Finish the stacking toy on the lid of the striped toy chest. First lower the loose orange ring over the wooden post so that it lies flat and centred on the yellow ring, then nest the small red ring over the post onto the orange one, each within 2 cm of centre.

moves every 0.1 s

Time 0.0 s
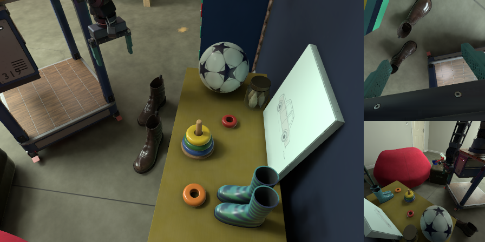C549 R438630439500600500420500440110e404451454

R500500500500500500484
R502500496
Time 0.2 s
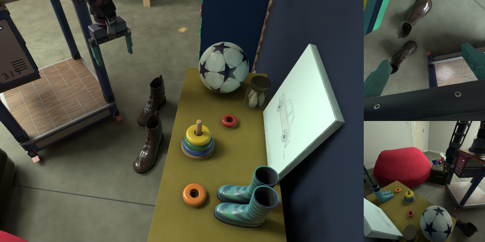C549 R438630439500600500420500440109e404451454

R506500490499500499500
R513501478497499498500
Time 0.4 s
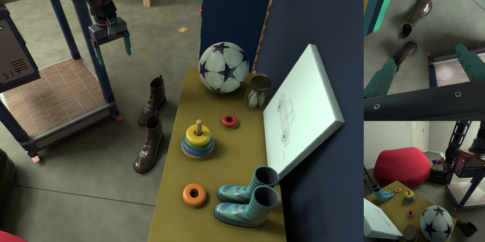C549 R439630437500600500420500440094e404451453

R522502465496499497500
R529503452495498496500
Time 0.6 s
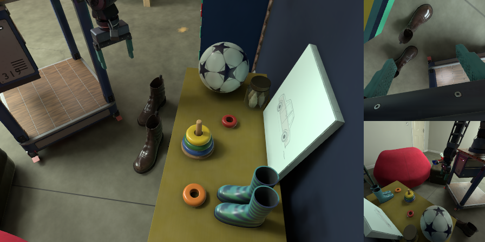C549 R443630431502600497420500440094e404453453

R535505443495498496500
R537507438494498495500
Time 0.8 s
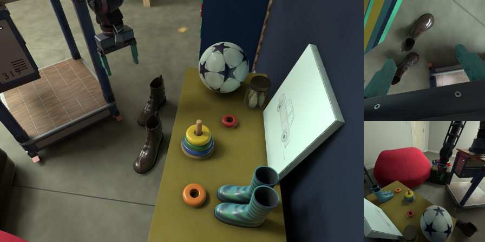C549 R449631423504600495421500439094e405455450

R538509435494498495500
R539510435494498495500
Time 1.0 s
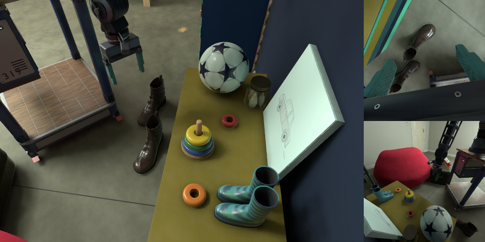C549 R455632413507599492422500438094e406459446

R539512435494498495500
R538513435494499495500
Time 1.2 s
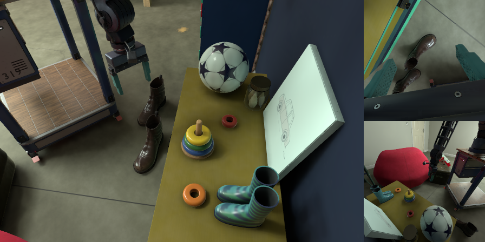C549 R461634403509599489422500437094e408463442

R538515436494499495500
R538516436494498495500
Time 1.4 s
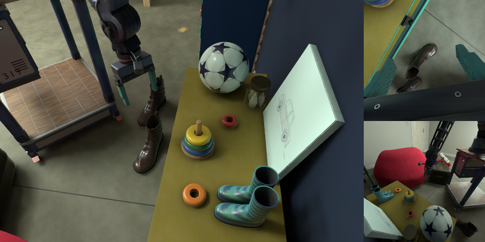C549 R467637392512598486422500437094e409469438

R539517436494498495500
R538518436494498495500
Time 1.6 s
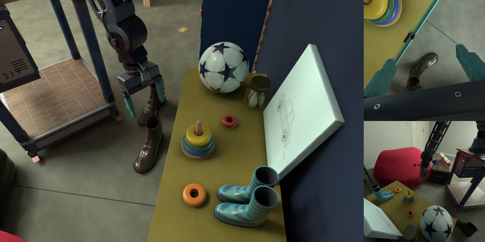C549 R473639383515598483423500436094e410475434

R538520436494498495500
R538521437494498495500
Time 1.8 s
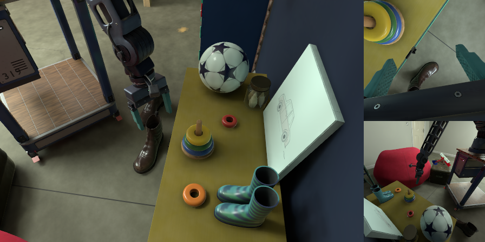C549 R480642373517597481424500435094e411482429

R538523438494498495500
R537525439494499496500
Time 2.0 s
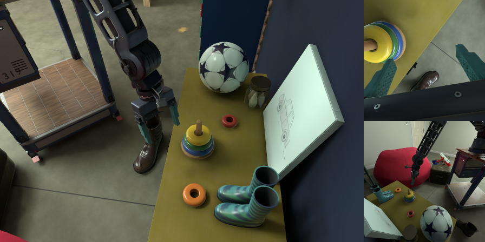C549 R486646363520596478425500434094e412490425

R537527440495499496500
R536529440
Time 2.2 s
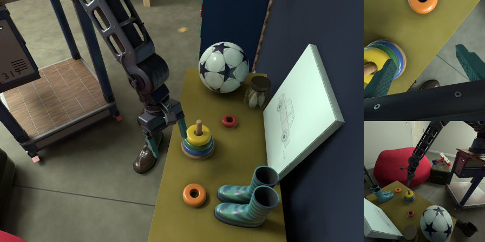C549 R492650354521595476425500434094e413499421

R535532442
R533534446
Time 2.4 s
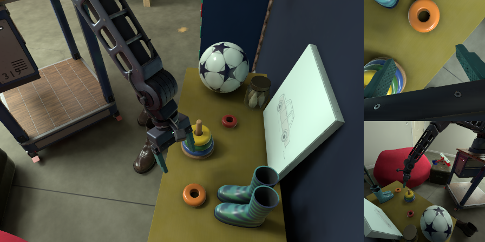C549 R497655345522594475425500434094e413510417

R530537451499500499500
R525535462
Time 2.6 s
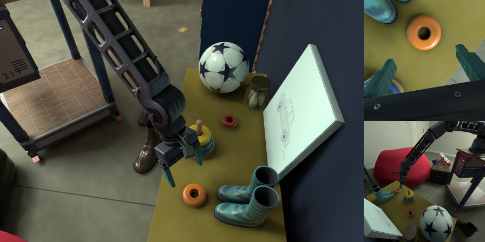C549 R502661337522594475425500434094e413524414

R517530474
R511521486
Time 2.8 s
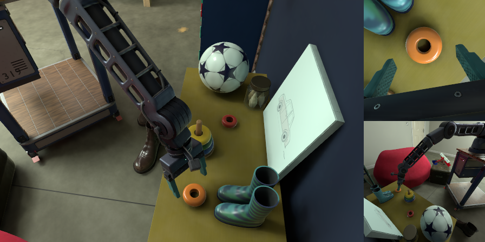C549 R505666333522594475425500434094e412536412

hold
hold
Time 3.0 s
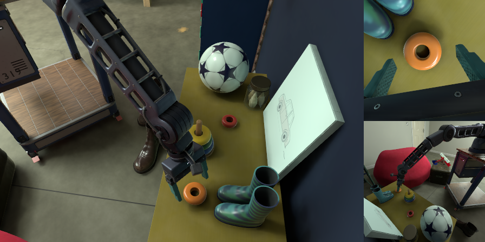C549 R506668332522594475425500434094e412541412

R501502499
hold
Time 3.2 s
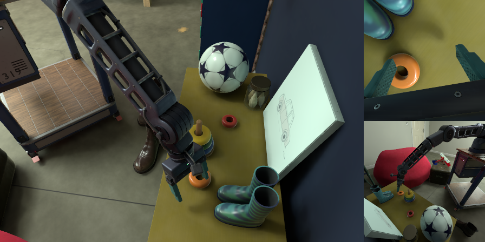C549 R506668332523594475425500434094e412542412

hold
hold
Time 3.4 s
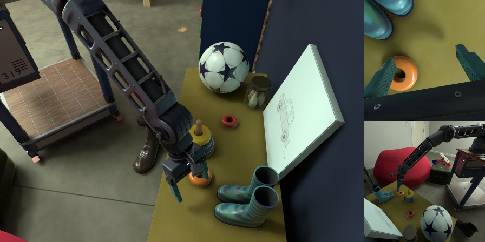C549 R506668332523594474425500434094e412542412

R502500504501500501500
R504500509
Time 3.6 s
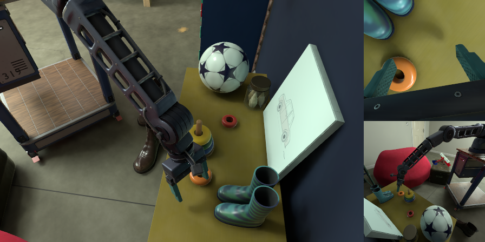C549 R506668332522594475425500434094e412542412

R509500519503500503500
R512501527504500504500
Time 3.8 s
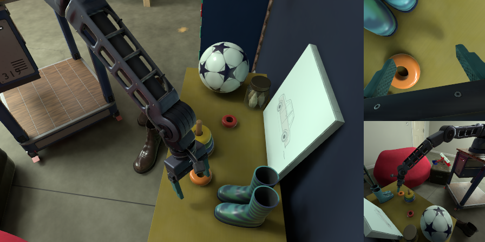C549 R507668335521595476425500434094e412542413

R516504534506500505500
R517510536506500505500
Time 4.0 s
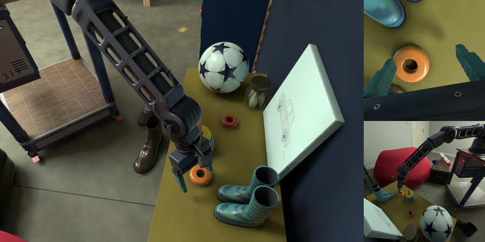C549 R510668341518596479425500434094e414543415

R514517526505500504500
R509523515504500503500
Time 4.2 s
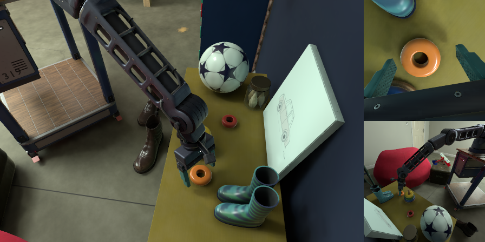C549 R512671345516597482425500434094e415547417

R504522504
R502518501501500501460
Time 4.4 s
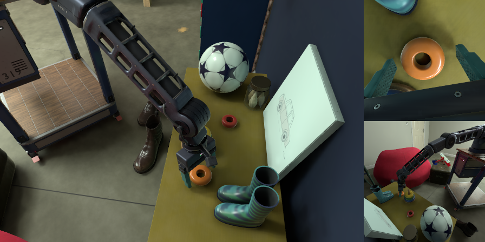C549 R513675346515597483425500434094e415554418

R501511500500500500460
R500507500500500500460
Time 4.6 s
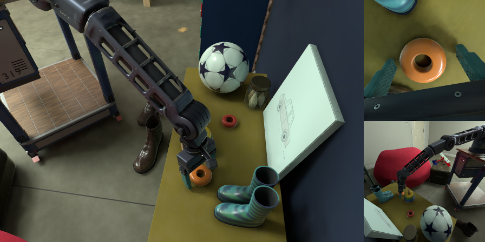C549 R513677346515597483425500434084e414558419

hold
R500501499500500500480
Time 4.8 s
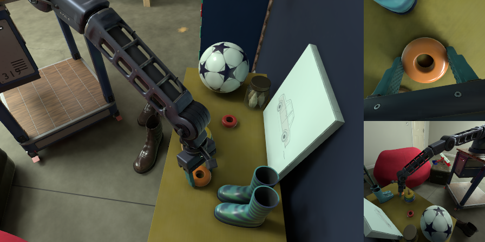C549 R513677346515597483425500434066e414559419

hold
hold
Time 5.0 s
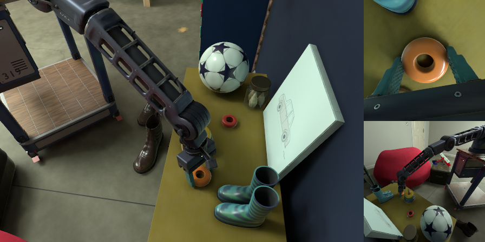C549 R513677346515597483425500434066e414559419

hold
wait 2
R500494500
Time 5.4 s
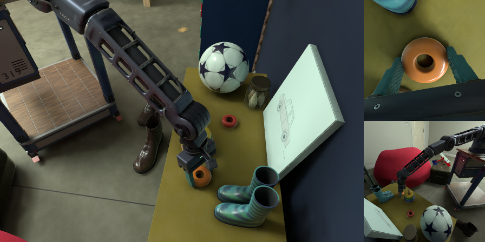C549 R513677346515597483425500434066e414559419

R500486500
R500470502
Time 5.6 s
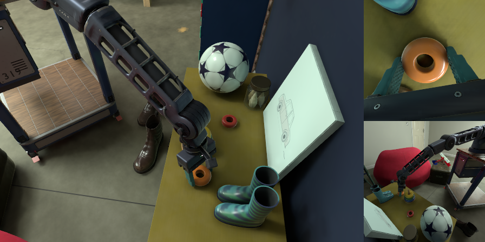C549 R513675346515597483425500434066e414557419

R500456504
R500444509
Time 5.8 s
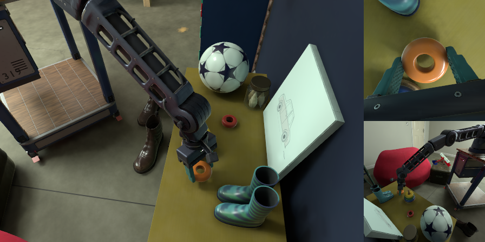C549 R513668346515597483425500434066e416549418

R499437514
R499436523
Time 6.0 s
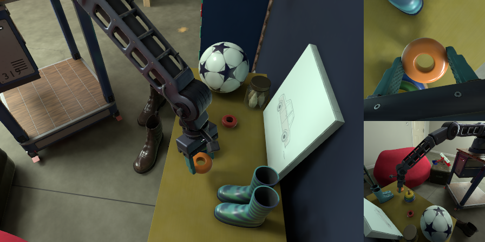C549 R513658348515597483425500434066e417537418

R498438532
R498446544
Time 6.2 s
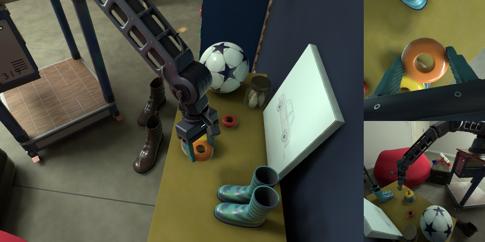C549 R513649353515597483425500434066e418524420

R497456552
R497470556
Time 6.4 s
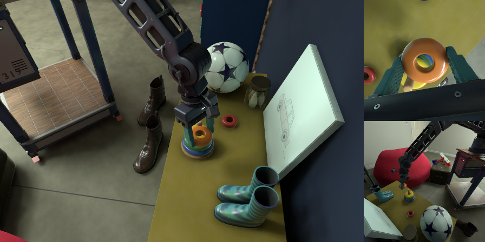C549 R512642361515597483425500434066e419512425

R497483556
R497495545
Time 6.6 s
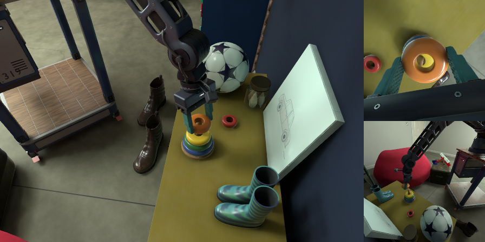C549 R511639370515597483425500434066e420504430

R498503532
R499505518
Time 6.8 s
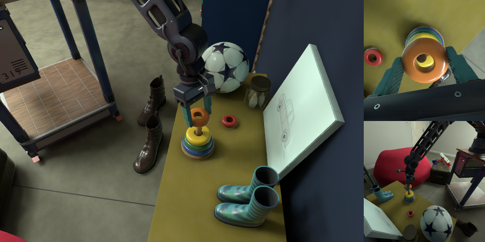C549 R511640375515597483425500434066e421501433

hold
hold
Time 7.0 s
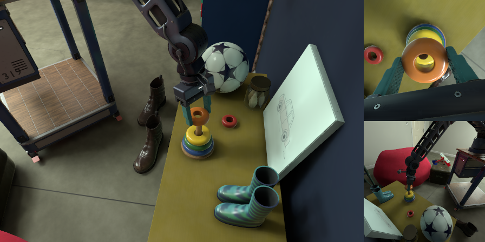C549 R511641376515597483425500434066e421500434

R500500501
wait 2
R502501499
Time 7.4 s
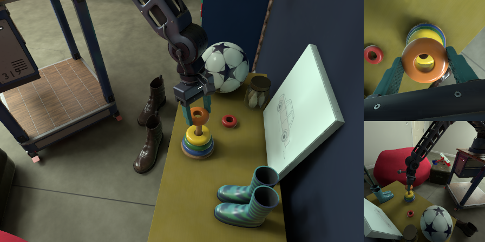C549 R511641376515597483425500434066e421500434

R504502499
R504507498
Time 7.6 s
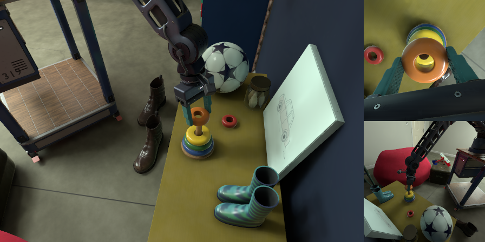C549 R511641376515597483425500434066e421501434

R504513499
R502520499
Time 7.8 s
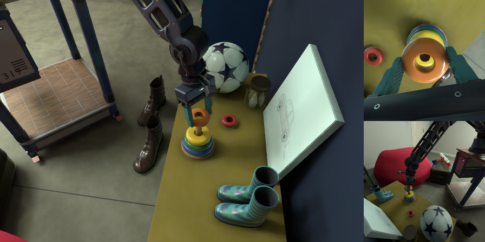C549 R512643376515597483425500434066e422503434

R502524499
R500527500
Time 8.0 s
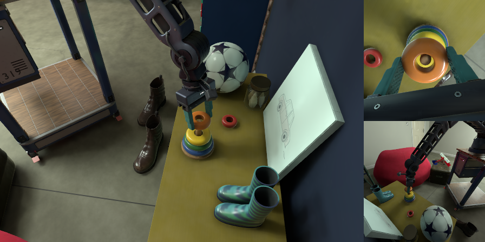C549 R512646376515597483425500434066e423506434

R500528500
R500524500
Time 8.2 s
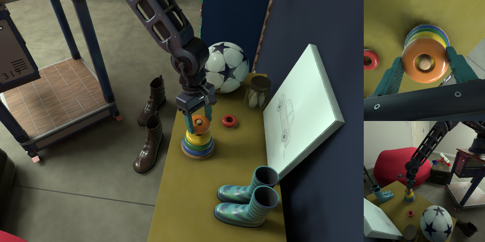C549 R512650376515597483425500434066e423510433

R500521500
R500516500
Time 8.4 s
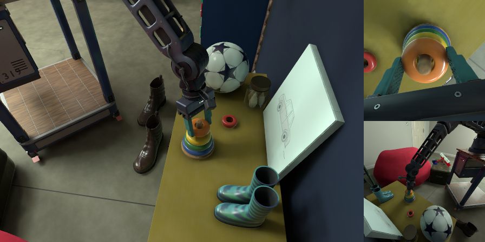C549 R512654376515597483425500434066e424513433

R500512500
R500508500
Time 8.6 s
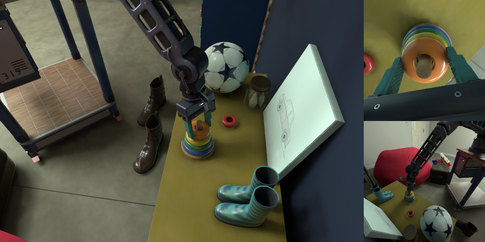C549 R512656376515597483425500434066e424515433

R500504500500500500518
hold
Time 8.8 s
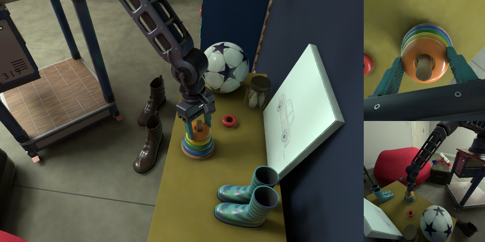C549 R512657376515597483425500434066e424516433

hold
hold
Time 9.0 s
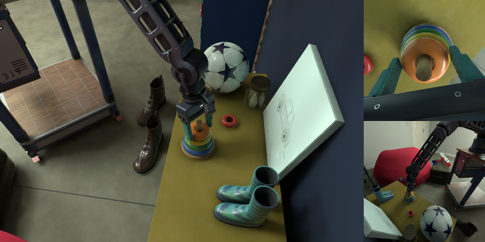C549 R512658376515597483425500434084e424516433

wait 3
R500500500
hold
hold
R500494500500498500500
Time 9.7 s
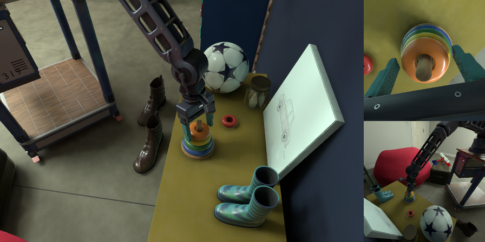C549 R512658376515597483425500434084e424516433

R500486501500497500500
R502471503500495500500
